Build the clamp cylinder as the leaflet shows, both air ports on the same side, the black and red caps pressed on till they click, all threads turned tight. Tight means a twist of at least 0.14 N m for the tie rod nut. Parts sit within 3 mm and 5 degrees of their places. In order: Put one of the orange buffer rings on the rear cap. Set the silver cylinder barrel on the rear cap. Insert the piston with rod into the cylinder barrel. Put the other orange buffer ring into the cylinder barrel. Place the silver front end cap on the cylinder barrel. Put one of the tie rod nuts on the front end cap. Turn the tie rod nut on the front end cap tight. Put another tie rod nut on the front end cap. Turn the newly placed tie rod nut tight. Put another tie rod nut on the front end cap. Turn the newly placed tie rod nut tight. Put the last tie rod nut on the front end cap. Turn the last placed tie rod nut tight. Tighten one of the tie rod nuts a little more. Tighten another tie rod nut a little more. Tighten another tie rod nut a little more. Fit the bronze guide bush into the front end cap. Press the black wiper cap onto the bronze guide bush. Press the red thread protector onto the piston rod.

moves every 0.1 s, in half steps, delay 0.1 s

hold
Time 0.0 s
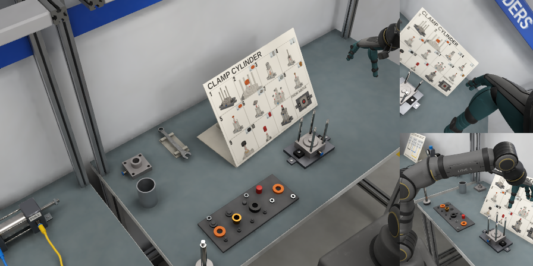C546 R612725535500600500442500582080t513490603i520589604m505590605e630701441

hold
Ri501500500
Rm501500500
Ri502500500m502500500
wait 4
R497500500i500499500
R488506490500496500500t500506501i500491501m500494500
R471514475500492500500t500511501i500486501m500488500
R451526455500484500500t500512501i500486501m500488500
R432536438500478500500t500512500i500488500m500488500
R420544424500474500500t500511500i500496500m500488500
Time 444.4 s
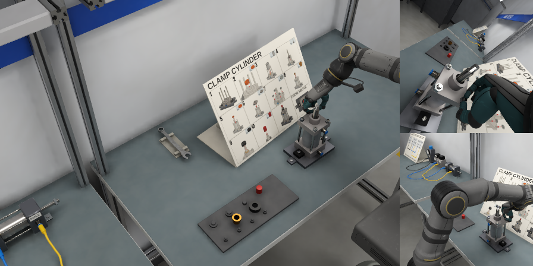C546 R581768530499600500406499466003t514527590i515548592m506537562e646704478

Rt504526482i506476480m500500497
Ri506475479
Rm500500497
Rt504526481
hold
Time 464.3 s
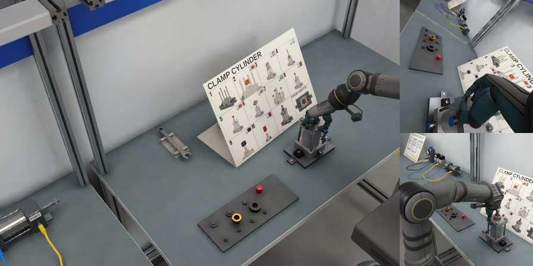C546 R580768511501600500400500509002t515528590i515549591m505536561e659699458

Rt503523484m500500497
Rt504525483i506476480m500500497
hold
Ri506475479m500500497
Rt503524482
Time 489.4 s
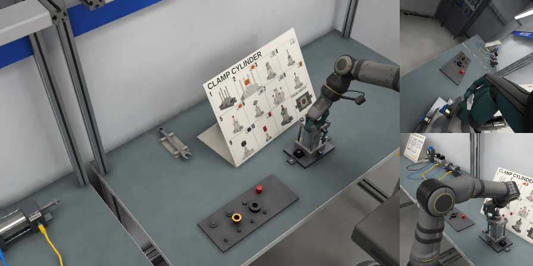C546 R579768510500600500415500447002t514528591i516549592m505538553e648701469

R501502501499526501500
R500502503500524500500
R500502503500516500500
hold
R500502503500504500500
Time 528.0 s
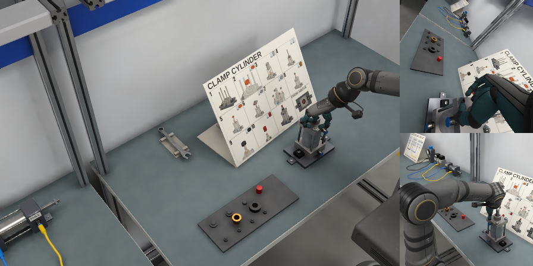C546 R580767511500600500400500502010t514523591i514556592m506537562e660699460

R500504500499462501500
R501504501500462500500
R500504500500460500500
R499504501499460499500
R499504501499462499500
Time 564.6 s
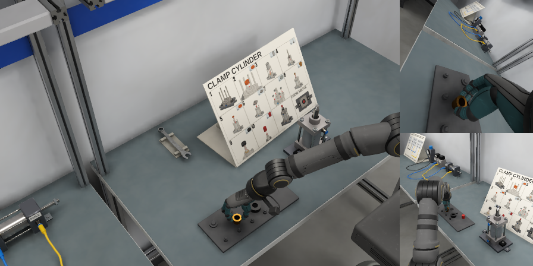C546 R520794448500600500400500502020t513521605i520555606m506554605e617715455

Rt502518495i498490497m499491497
hold
hold
hold
hold
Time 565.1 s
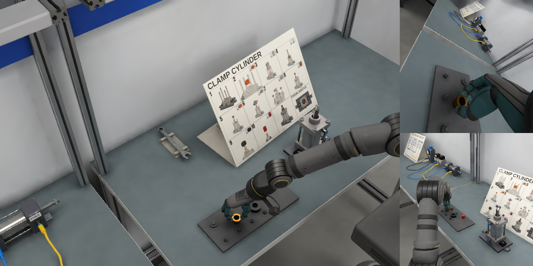C546 R520794448500600500400500502018t513523604i520555605m505553605e617715456

R501482501
R504462504
R509438513500502500500
R522424526500506500500
R540424550500512500500
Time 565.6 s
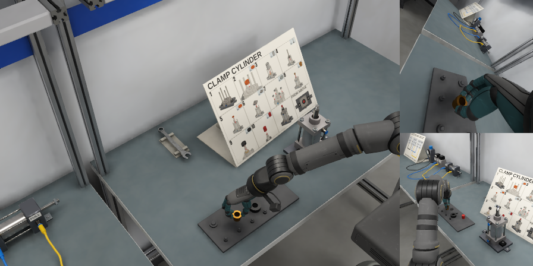C546 R520789448500600500400500502018t513523604i520555605m505553605e619713456

R558430572500516500500
R569436586500520500500
R573438588499520499500t501518494i499490497
R574440589499520499500
R574440589500520497500
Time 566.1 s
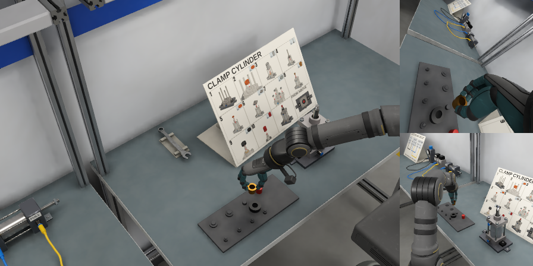C546 R532774463499600500401499514018t513523604i520555605m505553605e634704459

R574440592501520499500
R574438592501522499500
R573438591500522500500
R574438589499522499500
R574440589499520499500
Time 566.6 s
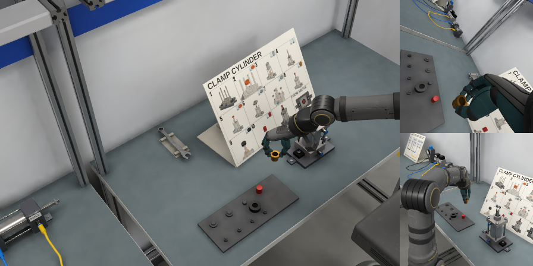C546 R549760482499600500405500530018t512524604i520555605m505553605e650700459

R573440591500520497500
R573440591501520499500
R573440591501522499500
R573440591500522500500
R571440589500520500500
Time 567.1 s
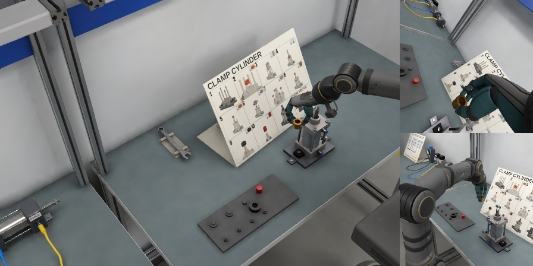C546 R566747502500600500410500545017t512524604i520555605m505553605e660699458

R566446583500518500500
R559456573501516499500
R544480554500514500500
R530504538499510499500
R516526520
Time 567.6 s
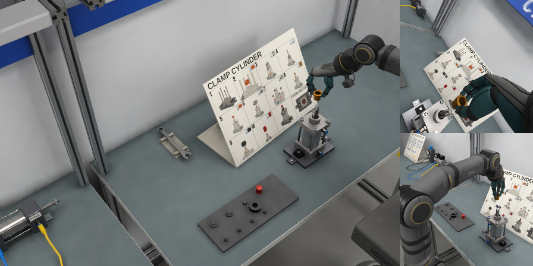C546 R580736519500600500418500557017t512524604i520555605m505553605e663699457

R507534510
R503526503
hold
hold
R499500501
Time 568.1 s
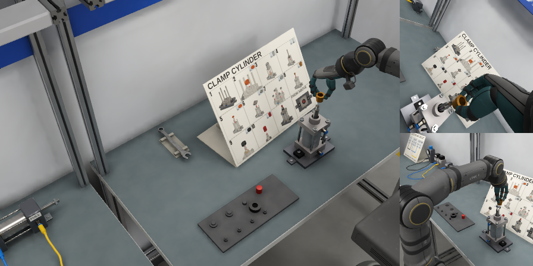C546 R582741521500600499419501558017t512524604i520555605m505553605e664699457

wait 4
R500504500
R499508499
R497512497
R494512497
R494512497501502499500
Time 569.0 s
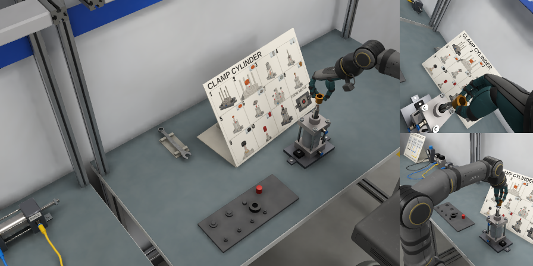C546 R582743521500600499419501558017t512524604i520555605m505553605e664699457

R496512498
R497512500499500499500
R499514501496500496500
R497514503493500493500
R497512503495500491500
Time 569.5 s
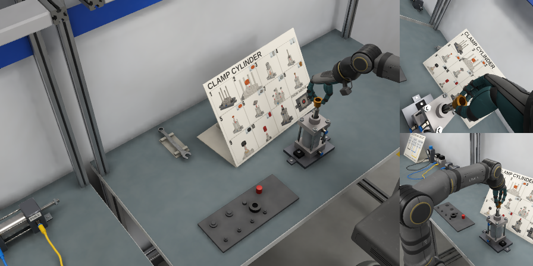C546 R581745520502600499419502559017t512524604i520555605m505553605e663699457

R496510504496500493500t501517495i498489497
R498508504496500493500
R498506504495500494500
R498504504495500494500
R497504503495500494500
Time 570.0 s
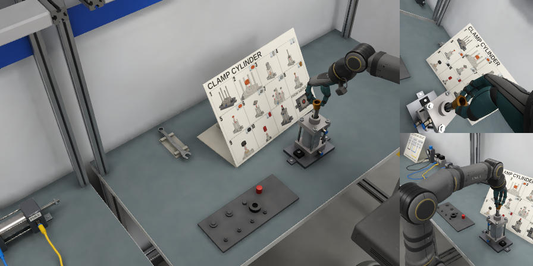C546 R580748520507600495419509559018t511523604i520554606m505553605e659699459

R497506503
R498506504497500497500
R500506503
R501506501
hold
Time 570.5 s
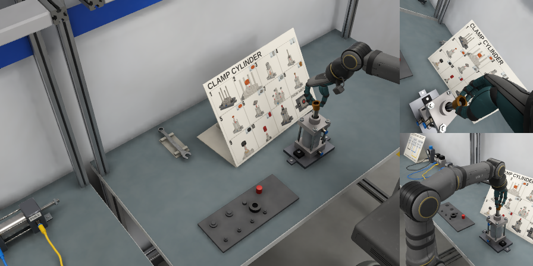C546 R580749521510599492420513558018t511523604i520554606m505553605e657699460

R503502500501500501500
hold
R503500500501500501500
R503500500501500501500
hold
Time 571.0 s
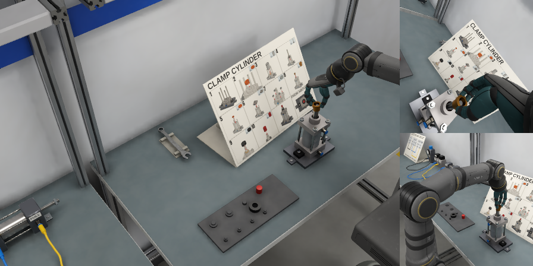C546 R580750521510599493420512558018t511523604i520554606m505553605e658699460

R503500500503500503500
hold
R503502500501500504500
R503502500501500504500
hold
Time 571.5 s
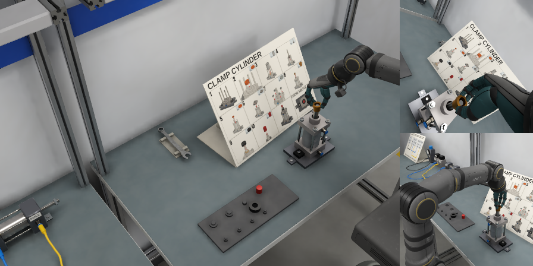C546 R581750520508600494419510558018t511523604i520554606m505553605e659699459

R501500501503500503500
R500500500503500503500
R500500500504500504500
hold
R501500501503500503500
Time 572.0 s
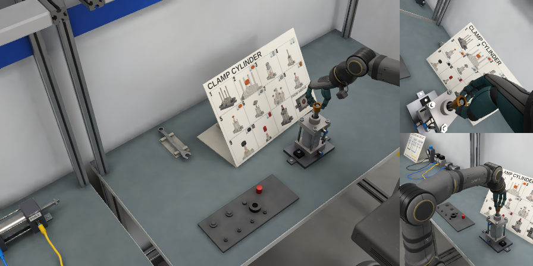C546 R581750520505600496419506559018t511523604i520554606m505553605e661699458

R501502501501500504500
R501504501503500506500
R503506500503500506500
R501508501
R501510501501500501500
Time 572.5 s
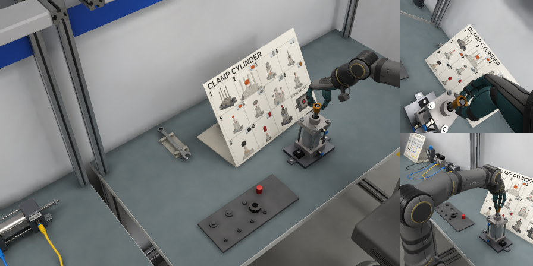C546 R581751520502600498419502559018t511523604i520554606m505553605e663699457

R500512503500500500500
R500512503497500497500
R500514503496500496500
R500514503497500494500
hold
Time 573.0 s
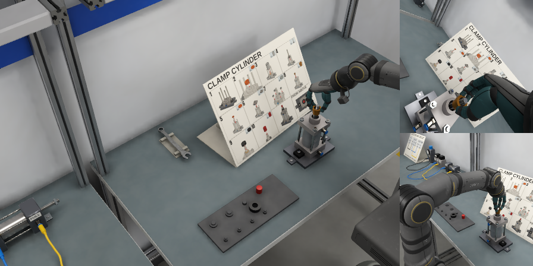C546 R581754520502600498419503559018t511523604i520554606m505553605e662699458

hold
hold
Rt503518494i498489496
R499500501
hold
hold
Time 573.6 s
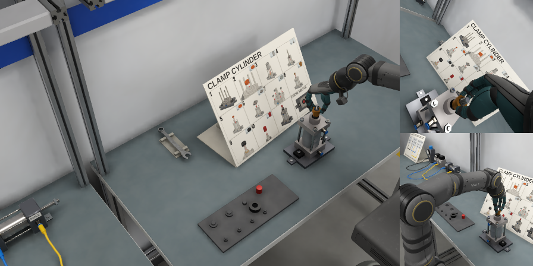C546 R581755520504600498419505559018t512523604i519554605m505553605e661699458

hold
R501500501499500499500
R500502503497500497500
R500504503496500496500
R499506501495500494500
R500506500495500494500
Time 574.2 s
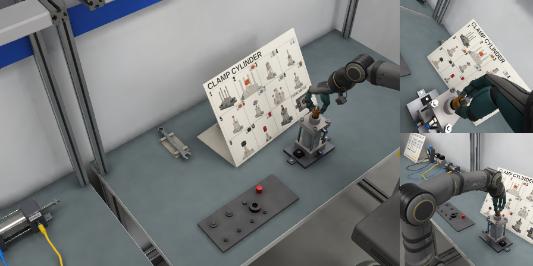C546 R581755520505600496419506559018t512523604i519554605m505553605e660699459

R500508500496500496500
R501508501497500497500
R500508503
hold
R497504503
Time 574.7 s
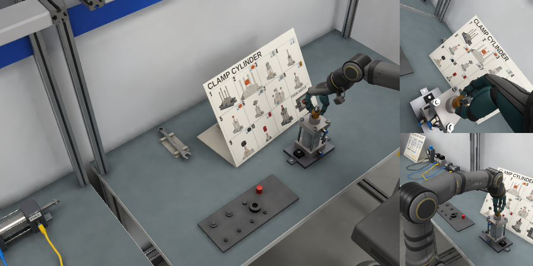C546 R581757520508599494420510558018t512523604i519554605m505553605e659699459

R497502503501500501500t502518495i499490497m501493497
R497502503
R497502503501500504500
R500502503
hold
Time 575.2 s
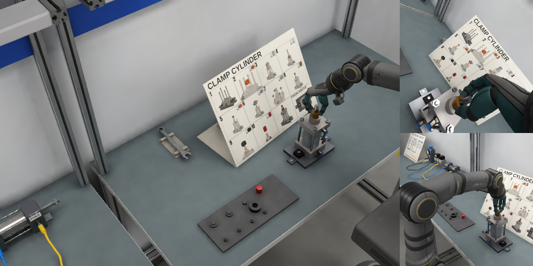C546 R580757520507600494419509558018t512522605i519553605m506552605e659699460

R501502501501500501500t502519494i499491497m499494498
R501500501503500503500
R500500500
R501500501503500503500
R501500501503500503500
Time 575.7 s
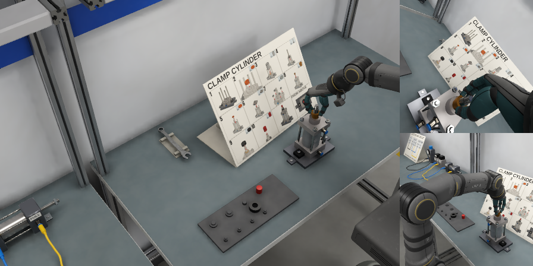C546 R580758520505600496419507559018t511522604i520554605m505553605e660699459

R503502500503500503500
R501502499501500504500
R501500499503500506500
R503500500
R501502501504500504500
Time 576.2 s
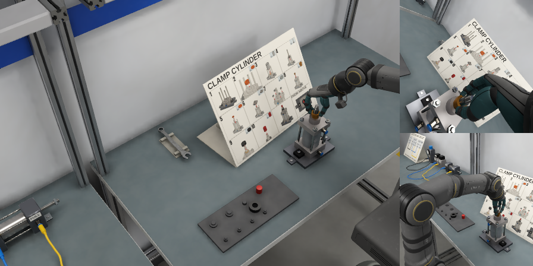C546 R581758520502600497419503559018t511523604i520554605m505553605e661699458

R501508501
R501510501
R501510501
R501510501
R500510500
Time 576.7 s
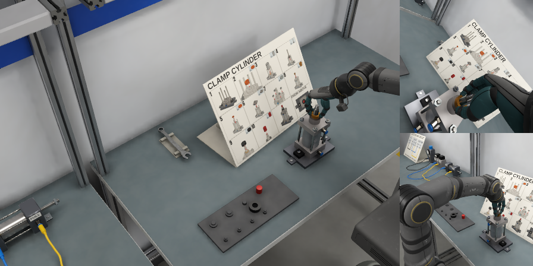C546 R581760520500600499419501559018t511523604i520554605m505553605e662699458

R500508500
hold
R500500503500500500500
hold
hold
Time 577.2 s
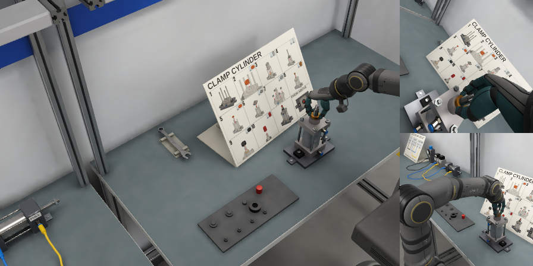C546 R581760520500600500419500559018t511523604i520554605m505553605e662699458

R500500500t504518495
hold
hold
Rt502515496i499492498m500495498
Rt500506499i500497499m500498499
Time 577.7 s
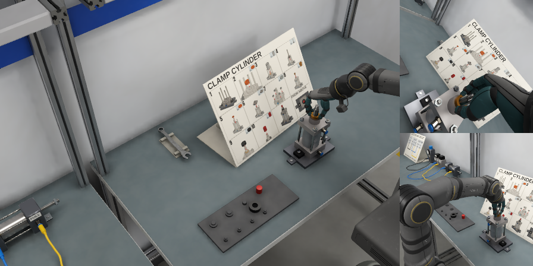C546 R581760520500600500419500559018t513523605i520554605m505553605e662699458

Rt499500500i500501500m500501500
Rt500499500
Rt500498500i500502500m500502500
Rt500498500i500502500m500503500
Rt500496499i500505500m500507500
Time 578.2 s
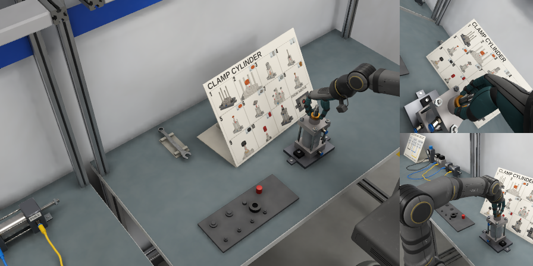C546 R581760520500600500419500559022t512520605i520556605m505554605e662699457

Rt500495499i500506500m500510500
Rt501497500m500510500
Rm500504500
Rm501500500
Rm500498500
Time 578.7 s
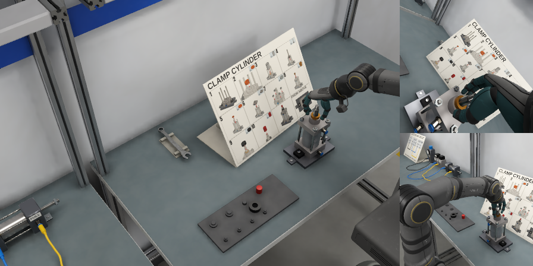C546 R581760520500600500419500559035t513516605i520562605m505564605e662699458

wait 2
R501482501t500495500i500505500m500504500
R501462501t500494500i500506500m500506500
R499438501500498500500
R496430498
R486442485500492500500
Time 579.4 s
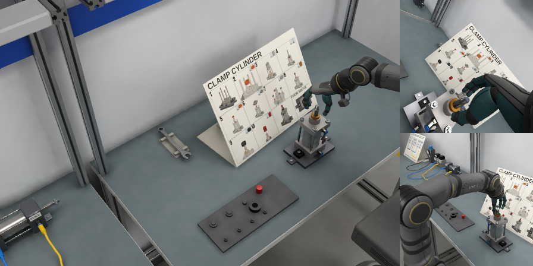C546 R581753520500600500419500558045t513511605i520568605m505568605e663699457

R476466471497484500500
R461500452497474500500
R449524438500466500500
R441542424500460500500
R437548420500458500500
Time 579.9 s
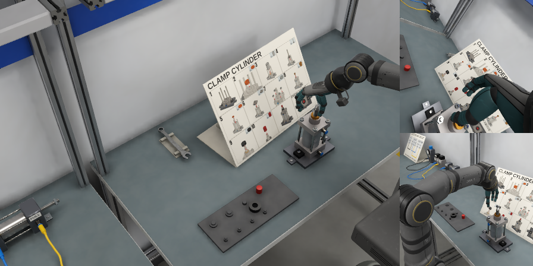C546 R573750511500600500410500544046t513510605i520568605m505569605e662699457

R434550417499458501500
R433550415499456501500
R433550415499456501500
R434550417500456500500
R434550417499456501500
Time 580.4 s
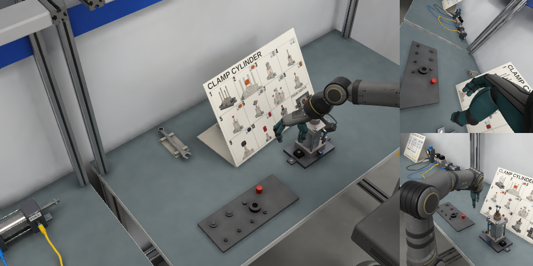C546 R558761492501600499401501511046t513510605i520568605m505569605e655699459

R434550417500456503500
R434550417500458503500
R434550417499458501500
R434550417499458501500
R437552422499458501500
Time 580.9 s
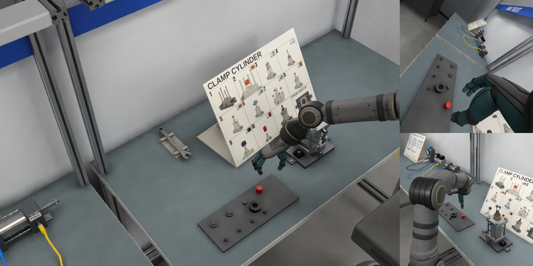C546 R542773472501600500402501478046t513510605i520568605m505569605e641702462

R450560437500466503500
R466564458499478501500
R484560480
R495548494500496500500
R501528501
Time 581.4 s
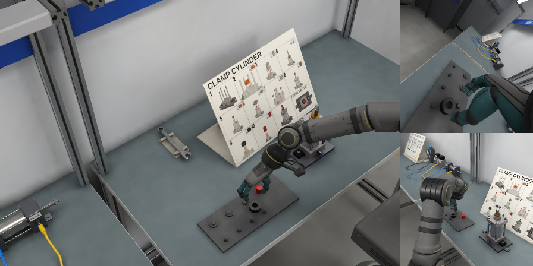C546 R533786461500600499409500459046t513510605i520568605m505569605e627708464

R503512503
hold
hold
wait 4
R503516497
R503534494
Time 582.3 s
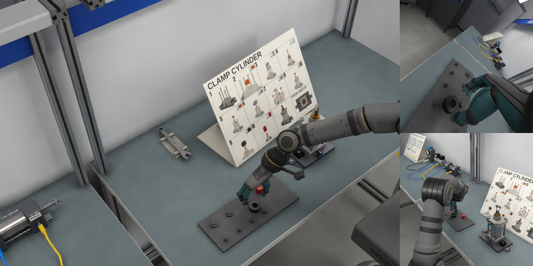C546 R533789461500600500409500459046t513510605i520568605m505569605e626709465

R503548494
R500544497501502501500
R500530500
hold
hold
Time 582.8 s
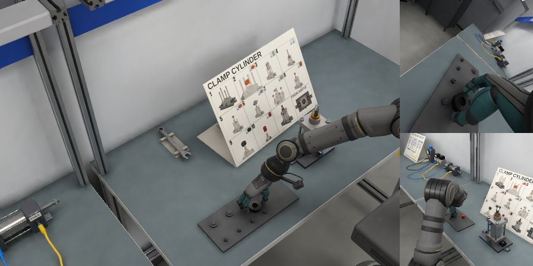C546 R533797460500600500409500459046t513510605i520568605m505569605e623711466

hold
Rt500504500i500497500m500497500
Rt500507500i500495500m500495500
Ri500495500
Rt500505500i500495500m500495500
Rt500504500i500495500m500495500
Rt500504500i500495500m500495500
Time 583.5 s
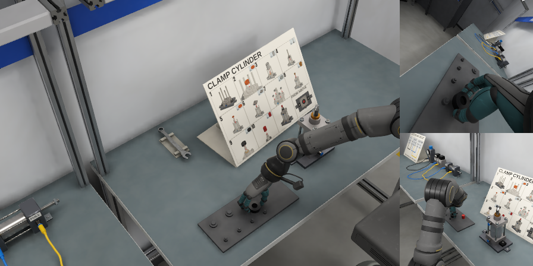C546 R533797460500600500409500459034t513516605i520563605m505564605e623711466

Rt500499500i500500499m500495500
Rt500502500i500499500m501500500
Rt501515496i499493498m500495498
Rt503528491i498486497m500490496
Rt502526492
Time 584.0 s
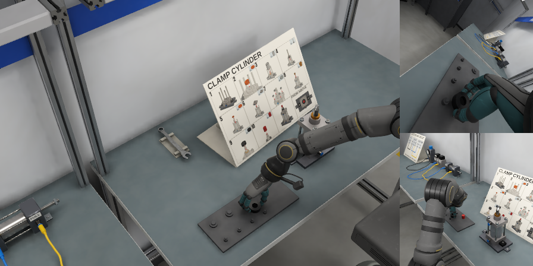C546 R533797460500600500409500459031t513517605i520561605m506560605e623711466

Rm499489497
Ri499486497
hold
Rm500490496
hold
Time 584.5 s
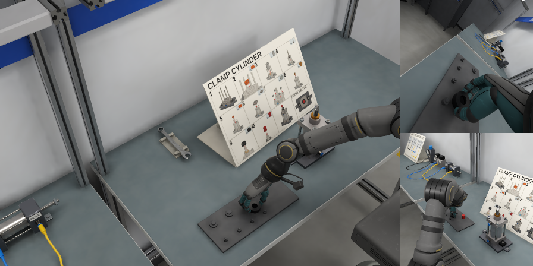C546 R533797460500600500409500459027t512519604i521561605m504559605e623711466

R501496501
R501482501
R504462504
R509438513499504501500
R519422526500508500500
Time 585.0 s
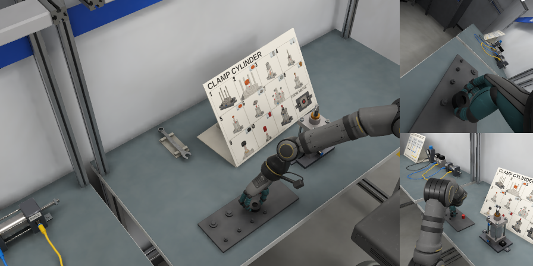C546 R533795460500600500409500459027t512519604i521560605m504559604e624710465

R536420548500516500500
R552424569500522500500
R563428583500528500500t503524492
R564430588499530499500t504527490i497484495m500489496
R564430588499530499500t504530489i497483495m500488496
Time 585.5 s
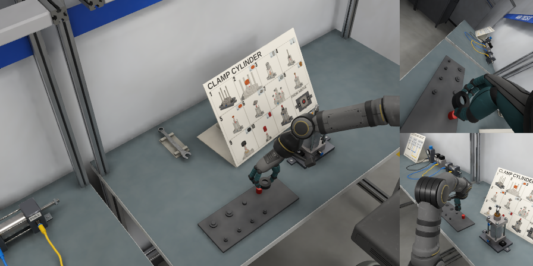C546 R542778471499600500404499471027t512519604i521560605m504559604e637703463

R564432588499530499500t504533486i497481494m500486495
R566430589500530500500
R566432586501530499500
R566430586501530499500t504532487
R564432588501530499500
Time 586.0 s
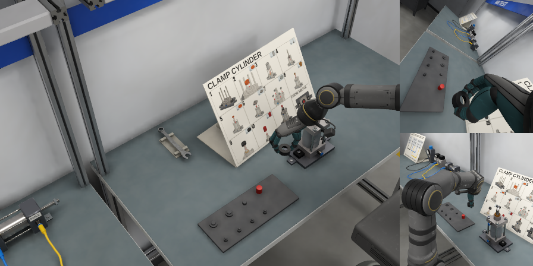C546 R556763490499600500400499494026t513520604i520561605m504559605e652699461

R564430588500530500500
R564432588500530500500
R564432588500530500500
R563434586500530497500t503529489i498482495m500488496
R558440577500528497500t503528490i498483495
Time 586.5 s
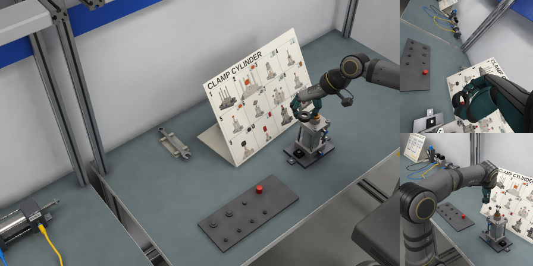C546 R571747509499600500402499518027t513520604i520561605m504558605e659699458

R550452566501524499500t502525492i498484496m501490497
R538478550500518500500t502523493i498485496m501491497
R524502535500512500500
R513526520
R505534509t503524492
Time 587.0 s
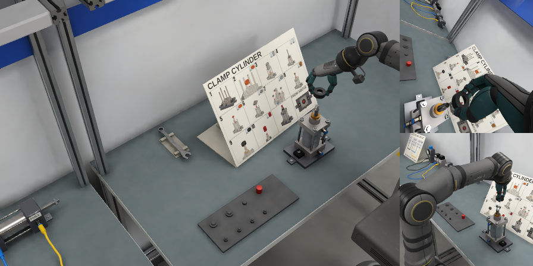C546 R582739522500600500406499534027t512519604i520560605m505559605e660699459

R501526501
hold
hold
hold
hold
hold
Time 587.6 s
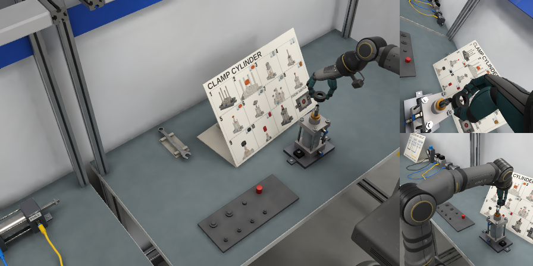C546 R582744523500600501406500535027t512519604i521560605m505559605e661699459

hold
R500502500
R499506499
R497508494
R496510493
R496510493499500499500
R497510494
